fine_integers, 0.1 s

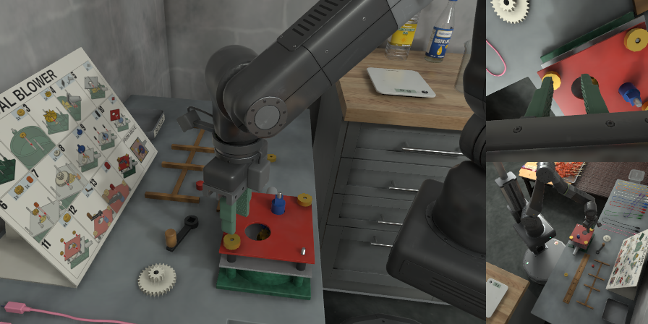R 387 307 124, 0 -1 -100, 12 -99 1, 35. Base. Camera 145 662 514, 46 -70 -55, -82 -57 3
38661,30749,12380,31301,1856,6,3493,0,0,0

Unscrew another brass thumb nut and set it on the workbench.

37849,32879,12414,31392,1450,-55,3493,-14,-6,-1
